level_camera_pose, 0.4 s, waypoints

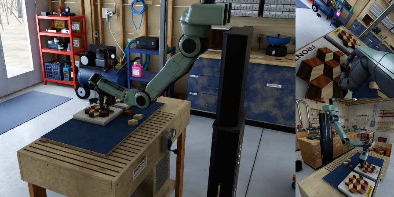R -267 765 1817, 0 100 -1, 42 1 91, 15, tips 22 32 129, 23 79 131, 8 54 76, -14 52 67. Base. Camera 827, 0 36 93, 100 0 0
R433691704500600499542501591015t500500500i500500500m500500500r500500500 B500500500

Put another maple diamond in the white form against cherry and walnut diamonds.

R441686697500600499523501597021t500495500i499506499m500499511r500497511
